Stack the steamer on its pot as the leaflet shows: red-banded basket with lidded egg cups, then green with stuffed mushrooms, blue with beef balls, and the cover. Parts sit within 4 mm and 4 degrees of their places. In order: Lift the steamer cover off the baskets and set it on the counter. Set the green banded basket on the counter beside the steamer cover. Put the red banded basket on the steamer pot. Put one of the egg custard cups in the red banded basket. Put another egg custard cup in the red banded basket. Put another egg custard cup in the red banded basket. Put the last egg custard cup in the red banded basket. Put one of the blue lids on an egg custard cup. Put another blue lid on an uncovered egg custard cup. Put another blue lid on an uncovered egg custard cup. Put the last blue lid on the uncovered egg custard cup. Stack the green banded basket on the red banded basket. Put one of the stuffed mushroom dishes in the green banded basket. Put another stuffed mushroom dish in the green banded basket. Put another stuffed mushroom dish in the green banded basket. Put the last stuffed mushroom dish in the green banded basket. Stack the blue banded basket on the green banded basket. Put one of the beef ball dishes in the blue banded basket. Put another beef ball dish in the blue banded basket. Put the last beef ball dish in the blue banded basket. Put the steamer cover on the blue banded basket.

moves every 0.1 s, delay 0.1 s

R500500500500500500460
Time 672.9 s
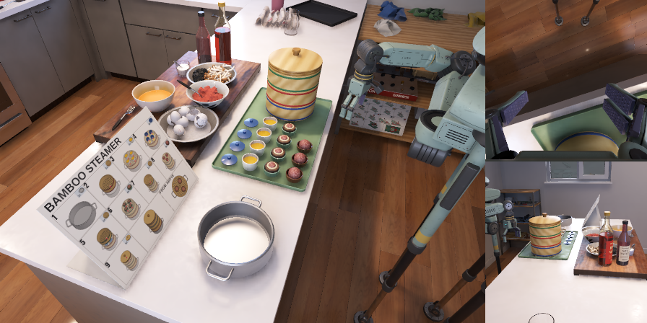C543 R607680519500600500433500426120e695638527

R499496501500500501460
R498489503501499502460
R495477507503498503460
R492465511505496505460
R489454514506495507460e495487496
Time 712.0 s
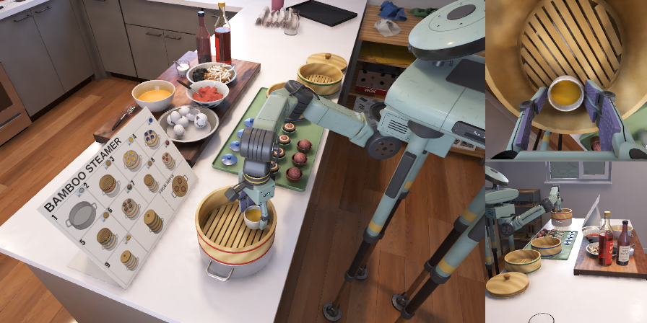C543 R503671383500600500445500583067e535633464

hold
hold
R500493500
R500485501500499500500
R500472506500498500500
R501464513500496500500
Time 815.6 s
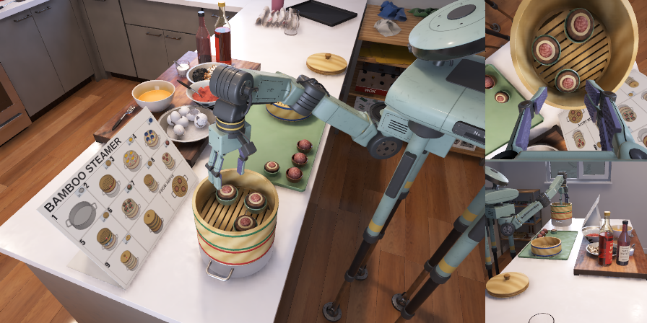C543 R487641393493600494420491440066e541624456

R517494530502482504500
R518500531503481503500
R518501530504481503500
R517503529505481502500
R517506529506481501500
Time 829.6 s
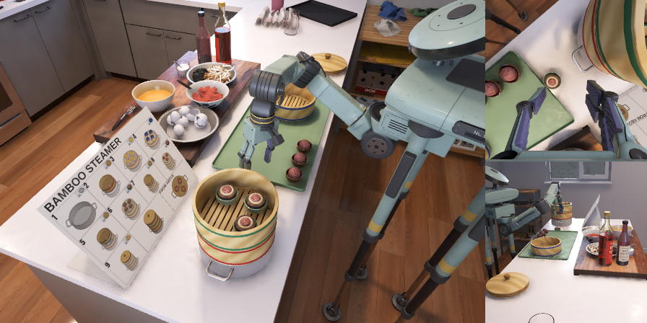C543 R506660422494600495415492448070e546628502

R503519508496518496500e495521514
R503519508496519496500e497520516
R503518508496518497500
R503518507496518497500
R503519507496519497500
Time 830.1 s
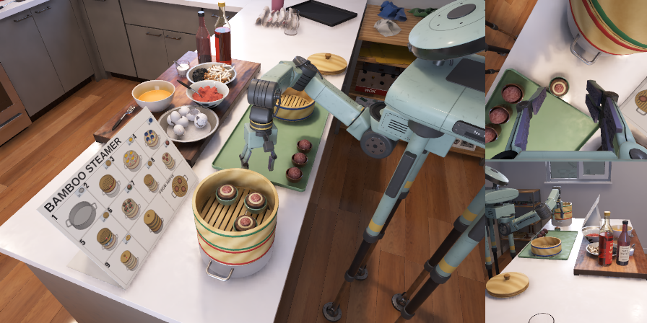C543 R507670426498599489402495479070e546635510

R503519508495519497500
R503519508495518498500
R503518508495517498500
R502515506496514499500
R501510504497510499500
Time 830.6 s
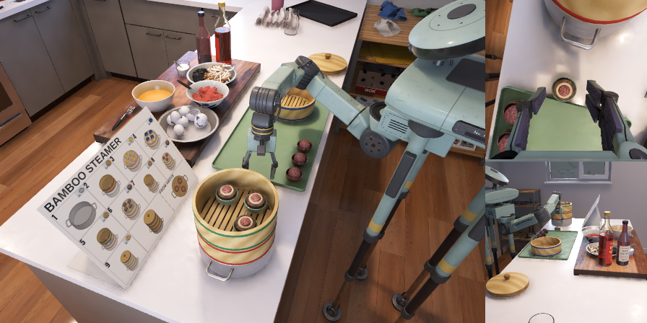C543 R509680430497598482401499512070e551639519

R501505502499505500500
R501503501499502500500
R500502501499502500500
R500502501
R500501500500501500500
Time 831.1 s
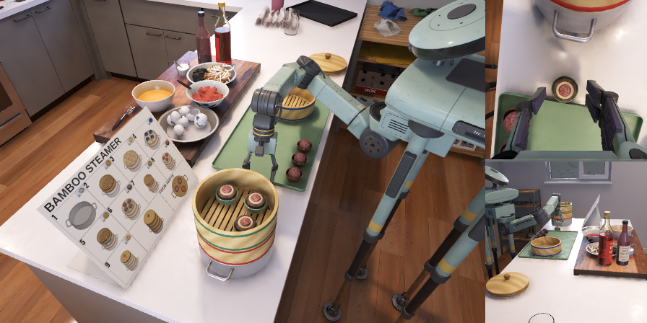C543 R509682431496598479402500520070e553641522

hold
hold
R501504500
R502510500
R502518500
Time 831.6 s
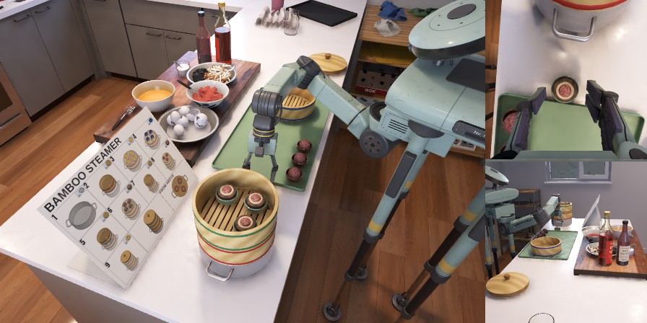C543 R510683431496598480402500520070e553641522

R501523499
R500520500
R500514500500500500481
R500507500
R500503500
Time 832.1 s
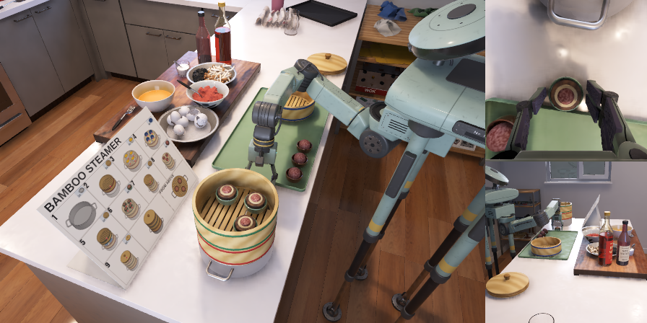C543 R510692431496598480402500520068e552645524

R500501500
hold
hold
R500500500
R500494500500500500493
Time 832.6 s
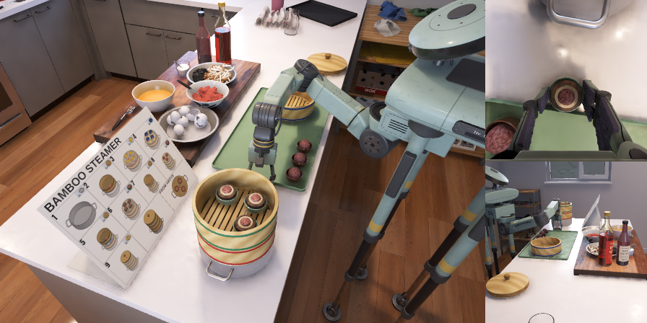C543 R510693431496598480402500520056e552645524

R500488500
R500484500
R500485500
R500490500
hold
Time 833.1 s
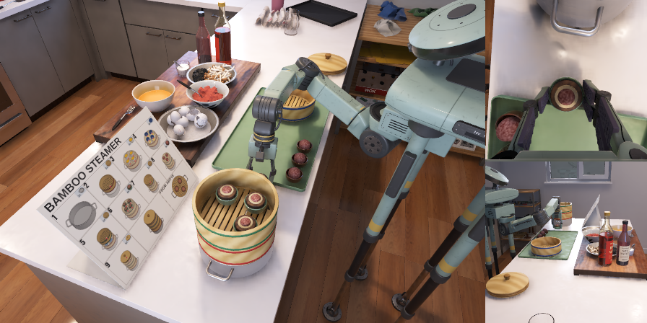C543 R510687431496598480402500521056e553643523

hold
hold
R499494497500501500500
R497485494500502500500
R494472489500505500500e489498485
R492460485500507500500e487494479
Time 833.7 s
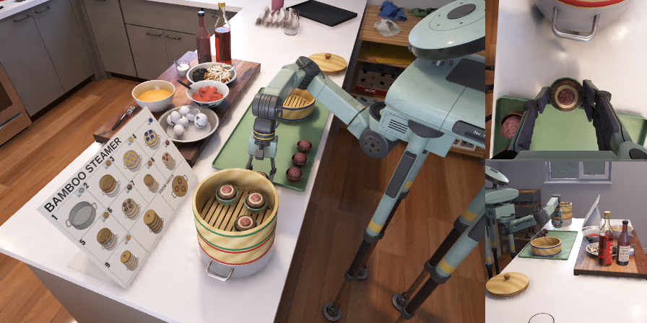C543 R509684430495598480402500522056e552641522

R490453482500508500500
R490448480500509500500e490479469
R490445478500510500500e488482465
R489447478500510501500e492478463
R487449476500511501500e496474459
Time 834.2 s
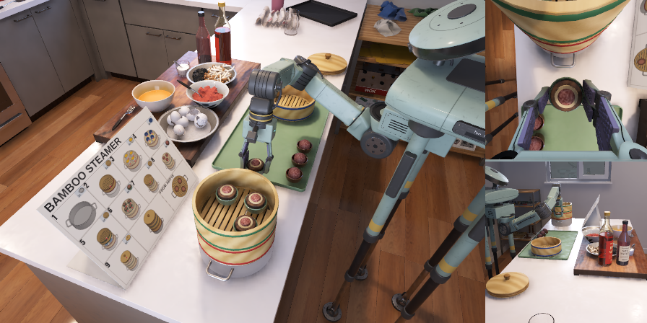C543 R505659421493598480407501536056e546634508

R486453472500512501500e493480454
R482460465500515501500e493483447
R479468460500518501500e496482441
R478479457500520501500e499486440
R477488456500520501500e498494439
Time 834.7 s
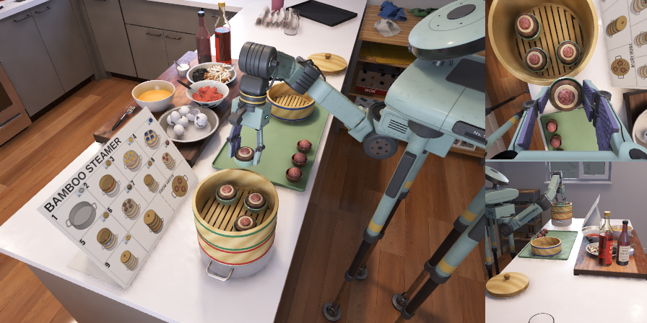C543 R496637405489598483418501558056e543623482

R476497455500520501500e500500438
R476503454500520501500e504504435
R477511456500520502500
R478521458500519502500
R481535466500516502500
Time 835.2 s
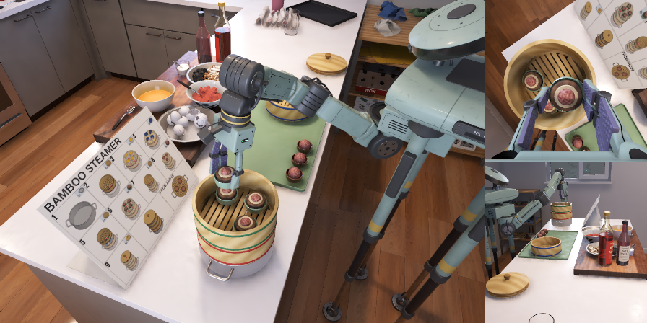C543 R484635383484598488443501582056e543623448

R486544476500511501500
R491543487500507501500
R496534495
R500522499
R500513501500500500510
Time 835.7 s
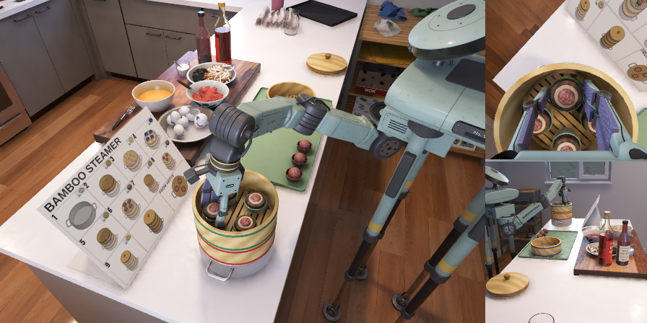C543 R478653372481598492459500591056e540631442

R499506500500500500509
hold
R500501500
hold
hold
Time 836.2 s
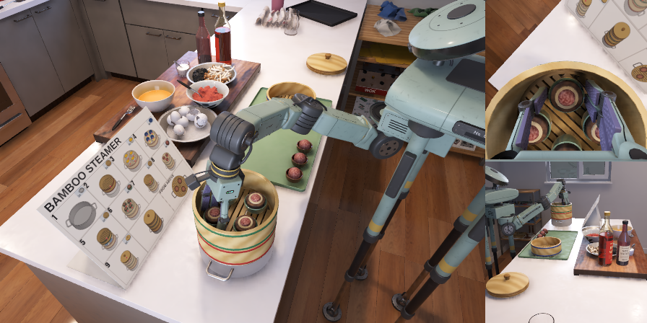C543 R478657372481598492459500591066e539632444

hold
R500493500
R501485502
R504473507500499500500
R508466515
R514467528499499501500
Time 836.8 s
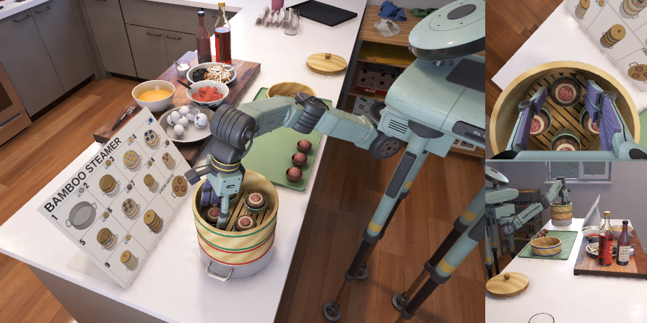C543 R479651373481598492459500591066e540630443

R520477539499498502460
R524487548499498501460
R526493550499498501460
R527498551500498501462
R527502552500497501500e506502563
